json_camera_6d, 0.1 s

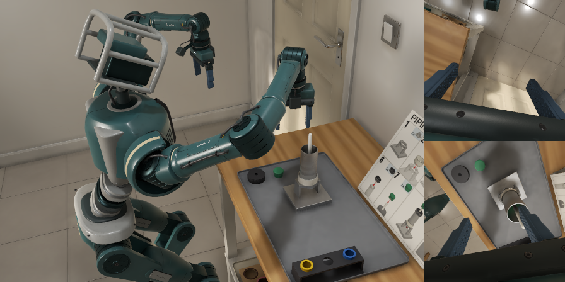R 237 -51 1355, 8 82 57, 100 -7 -4, 77. L -29 -229 1678, 8 81 58, -40 -50 77, 110. Base. Camera 1805, -8 -81 -58
{"right": {"position": [0.237, -0.051, 1.355], "rotation": [-0.004, -0.571, 0.821, 0.997, -0.070, -0.043], "gripper": 0.077}, "left": {"position": [-0.029, -0.229, 1.678], "rotation": [-0.913, 0.293, -0.284, -0.400, -0.504, 0.765], "gripper": 0.110}, "base": [0.000, 0.000, 0.000]}

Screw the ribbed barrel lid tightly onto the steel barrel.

{"right": {"position": [0.208, -0.031, 1.396], "rotation": [-0.160, -0.554, 0.817, 0.984, -0.160, 0.085], "gripper": 0.077}, "left": {"position": [-0.028, -0.229, 1.678], "rotation": [-0.913, 0.293, -0.284, -0.400, -0.504, 0.765], "gripper": 0.110}, "base": [0.000, 0.000, 0.000]}
